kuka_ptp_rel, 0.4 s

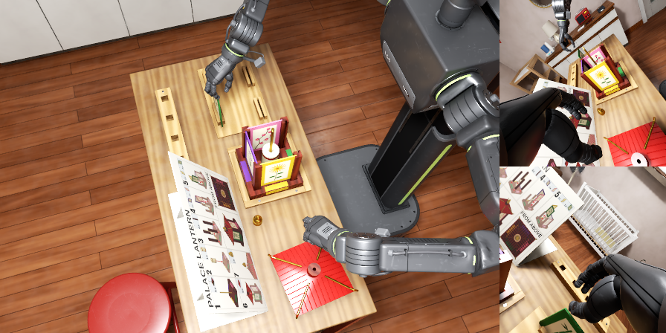R joints 103 46 -114 104 65 -46 56, 573 -150 226, -1 4 -100, 96 28 1, 20, tips 13 23 104, 20 55 106, 5 55 105, -8 34 55, -18 33 50. L joints 122 79 -124 99 126 -65 -58, 462 350 283, 0 0 -100, -37 93 0, 49, tips 13 -8 104, 20 -71 106, 5 -70 105, -8 -34 56, -18 -33 50. Torso joints 784. Base. Camera 718 598 1296, -13 -42 -90, -96 28 1

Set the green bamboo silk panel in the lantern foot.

R: PTP_REL {A1 -4.34, A2 2.37, A3 -0.99, A4 -1.69, A5 -8.27, A6 -3.04, A7 10.06}
R: GRIP(19.6)
L: PTP_REL {A1 -0.01, A2 -0.02, A3 0.00, A4 -0.06, A5 0.04, A6 -0.02, A7 -0.04}
L: GRIP(49.6)
